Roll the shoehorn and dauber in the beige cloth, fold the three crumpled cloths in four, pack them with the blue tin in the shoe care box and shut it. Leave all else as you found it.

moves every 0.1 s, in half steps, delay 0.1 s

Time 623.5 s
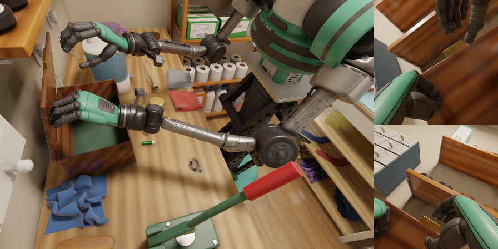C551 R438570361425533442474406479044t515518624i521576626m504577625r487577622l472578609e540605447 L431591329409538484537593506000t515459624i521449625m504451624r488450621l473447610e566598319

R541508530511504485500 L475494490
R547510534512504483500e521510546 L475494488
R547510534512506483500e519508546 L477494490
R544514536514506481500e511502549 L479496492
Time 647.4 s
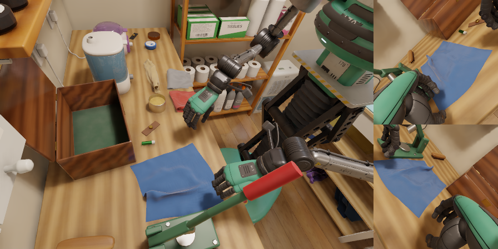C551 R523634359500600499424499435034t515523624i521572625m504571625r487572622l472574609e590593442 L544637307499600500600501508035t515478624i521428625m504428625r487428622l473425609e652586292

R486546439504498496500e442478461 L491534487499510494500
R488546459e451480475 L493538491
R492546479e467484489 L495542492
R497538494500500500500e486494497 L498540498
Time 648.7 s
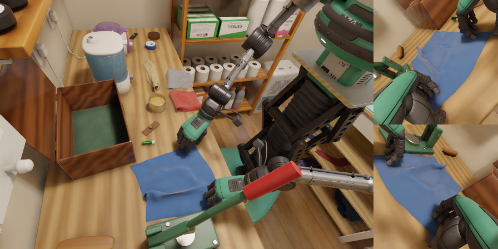C551 R521649348502600501424502435034t515523624i521572625m504571625r487572622l472574609e581590436 L542650304502600500600498503035t515478624i521428625m504428625r487427622l473425609e649587293

R553500527500518500500i500505500 L527500513r500497500
R553500527500518500500t500497500i500503500m500504500r500502500l500502500 L531500513t500503500i500497500m500496500r500497500l500498500
R555500525502516500500t500493501i500507500m500507501r500506500l500506500 L538500516t500507500i500493500m500492500r500493500l500494500
R556502523502512500500i500507499m500506500 L546500518i500495500m500492500r500494500
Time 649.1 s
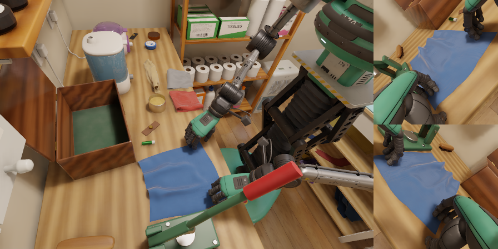C551 R530649353502600501417502444045t515518624i521578625m504578625r487577622l472578609e590593442 L548649306502600500600498503045t515482624i521422625m504422625r487423622l473421609e654586293

R558502523500510500500t500495500i500504500m500503500 L550502519i500497500m500496500
R559502525500510500500m500501500r500502500l500502500 L550502517t500503500i500499500m500498500r500498500l500497500
R554500521t500495499i500502500m500504500r500504500l500505500 L548500518t500505500i500497500m500497500r500496500l500497500
R550500517502504498500t500496500l500504500 L546500514l500497500
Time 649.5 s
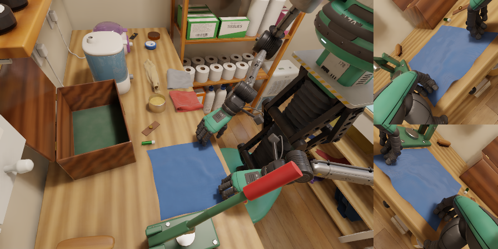C551 R542649357501600501413502450056t515512624i521584625m504584625r487582622l472584609e599595447 L557649310502600500600498503057t515488624i521418625m504415625r487418622l472415609e663584293

R546500514 L543502512l500498500
R541500512500502498500e520500520 L539502510
R527500507500502500500 L527500509m500501500
R511500505t500498500i500502500m500501500r500503500l500501500 L512500503500502500500t500502500i500498500m500500501r500498500l500498500
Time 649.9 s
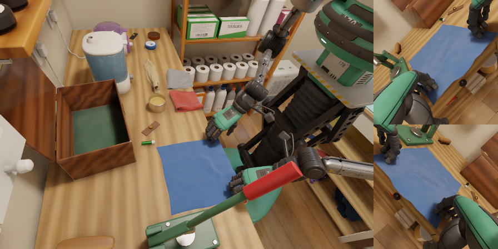C551 R550649360502600501413503452063t515508624i521586625m504587625r487585622l472588609e603595451 L566649312502600500600498503063t515492624i521415625m504412625r487415622l472412609e670582294

R502496502497500506500 L504496500501502508500
R502490502491500513500l500502500 L504490500500500516500r500498500
R506486501490500519500 L506484501500500520500
R506484503490500521500t500498500i500501500r500501500l500501500 L506484501500500522500t500501500i500498500r500498500l500499500
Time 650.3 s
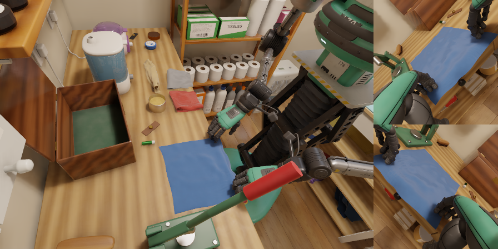C551 R551647361496600498412496452066t515507624i521587625m504588625r487588622l472590609e606595454 L567648312495600500600505503066t515493624i521413625m504412626r487413622l472410609e675580295

R505492508486500525500 L504490498499500528500
R501496508485500528500 L504498498499500532500i500499500
R501502508488498521500 L502500500498500524500
L502500500
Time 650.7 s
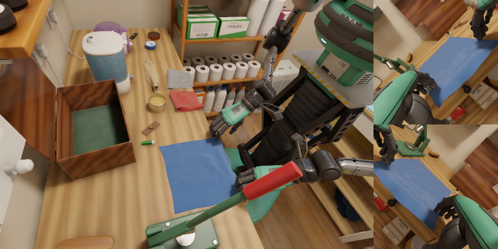C551 R551646362479597489415476453068t515505624i521588625m504588625r487589622l472590609e612594459 L567646312476597500597524503067t515494624i521412625m504412626r487411622l472410609e682579300

hold
hold
hold
R498506496495504509500t500505500i500495500m500495500r500495500l500496500 L496506500499498510500t500498500i500501500m500501499r500505500l500504500
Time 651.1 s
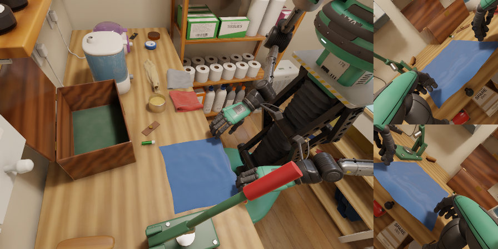C551 R551646362477597487416474453068t514505624i521588625m504588625r487589622l472590609e612594459 L567646312474597499597526503067t515494624i521412625m504412626r487411622l472410609e682579301

R495510494490506519500t501507500m500498500 L492512501500494522500t501491500i500505500m500502499l500504500
R495516492486504525500t500502500i500497500r500498500l500499500 L492518503499492528500t500497500i500503500r500502500l500499500
R495516492486504525500t500503500i500497500m500499500r500499500l500499500 L492516503499494528500t500494500i500503500m500502500r500502500l499498499
R493516493486504525500t500501500i500499500m500498500l500499500 L492518503497494528500t500486499i500508500m500506500r500501500l499498499
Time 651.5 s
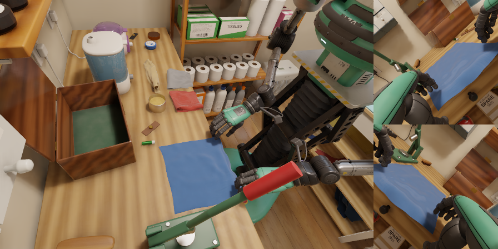C551 R549648360465592482418460458060t515510624i521584625m504586625r487585622l472587609e617594457 L565649312460592497592540506059t515489624i521415625m504414625r487415622l473415610e684583313

R493514491488504525500t500502500i500498500r500497500l500497500 L488516501497494528500t500499500i500503500m500502500r500503500l500498499
R483512488490502521500t500502500i500498500l500498500 L478514500498496524500t500501500m500501500l500500499
R474508484492502517500t500509499i500494500m500498500r500497500l500498500 L468506497498498518500t500506500i500499500m500502500r500503500l499499499
R466502485t500501500i500499500m500500501 L465502495t500502500l499500499
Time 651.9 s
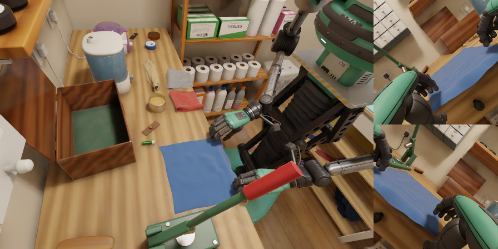C551 R547651358451584476425445463056t515512624i521581625m504584625r487582622l472584609e618595453 L561651312445583495583556508052t515485624i521419625m504417625r487418622l474418611e681587323

R471498489498500504500t500507500i500496500m500497500r500497500l500497500 L471500493t500499500i500503500r500503500l499493498
Rt500500501i500499500m500498500l500498500 L485498495t500498500i500501500m499500500r500503500l499498498
R498498502t500503500i500496500m500495499r500495500l500495500 L500496498t500490500i500505500m500502500r500505500l499503498
R506496503m500495500 L506496501500500502500t500497500m500505500l499498498
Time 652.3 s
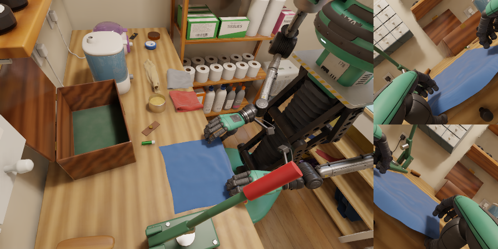C551 R542651356448582475426443464047t515517625i521577625m504581625r487579622l472581609e616596451 L556651311443582494581557508050t515485624i521421625m504419625r487421622l473418611e679588323

R507496505498500502500t500503500i500496500m500495500r500495500l500495500 L508496501t500496500i500505500r500505500l500501499
R506496503m500496500 L506498501500500502500i500504500m500505500r500503500l500503500
R506498503t500504500i500496500m500495500r500495500l500496500 L506496501t500497500i500505500m500504500r500504500l500505500
R506496501m500495500l500497500 L506496499500500502500m500504500r500503500l500504500
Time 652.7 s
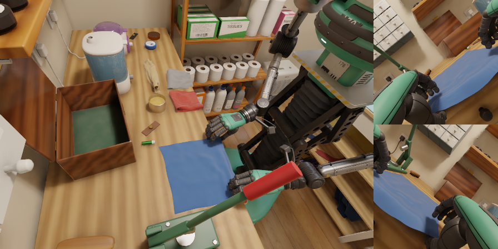C551 R543650357447581474427442465040t515520625i521573625m504575625r487574622l473576609e617596452 L558651312442581494581558508039t515480624i521426625m504425625r487426622l473421609e680588323

R506496501500500502500t500505500i500496500m500495500r500495500l500495500 L506496499t500497500i500505500m500504500r500505500l500504500
R506496501t500504500i500496500m500496500 L506498501500500502500t500497500m500504500l500504500
R504498502498500502500t500506499i500498500m500499500r500496500l500495500 L506498501t500497500i500505500m500504500r500505500l500505500
R504498502t500501500m500499500l500498500 L506498501t500497500m500504500r500503500l500504500
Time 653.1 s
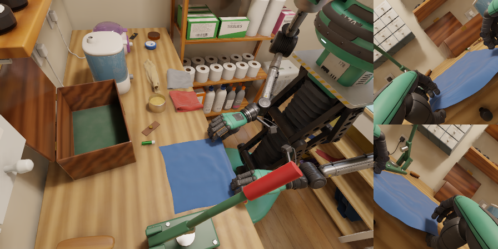C551 R544649358447581475428441465029t515525625i521569625m504569625r487569622l473571609e617596453 L559650312441580494580559508030t515476624i521432625m504430625r487431622l473426609e681587324

R504498504500500500500t500504500i500496500m500496500r500496500l500495500 L504498500t500497500i500504500m500504500r500504500l500505500
L504498500t500497500i500503500m500504500r500503500l500505500
R504498504t500504500m500495500r500495500l500495500 L504498500t500497500i500505500m500504500r500505500l500505500
Rt500504500i500496500m500495500 L504498502t500496500m500504500l500505500
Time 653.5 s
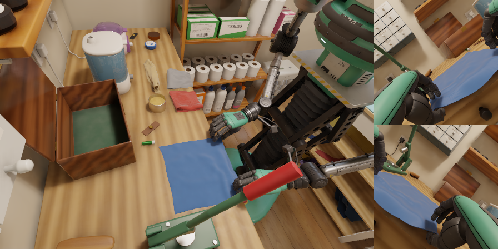C551 R545649358446580474428441465022t515529624i521565625m504566625r487564622l472566609e618595454 L560650312441580494580559508022t515473624i521436625m504435625r487436622l473432609e682587324

R504498502t500504500i500496500m500495500r500495500l500496500 L504498502t500496500i500505500m500504500r500505500l500505500
R504498502t500504500i500496500m500495500l500497500 L504496502t500496500m500504500r500503500l500505500
R504498502t500504500i500496500m500495500r500495500l500495500 L504496500t500496500i500505500m500504500r500505500l500505500
R504498502500500498500t500504500i500496500m500495500r500495500l500495500 L504498500500500498500t500496500i500505500m500504500r500505500l500505500
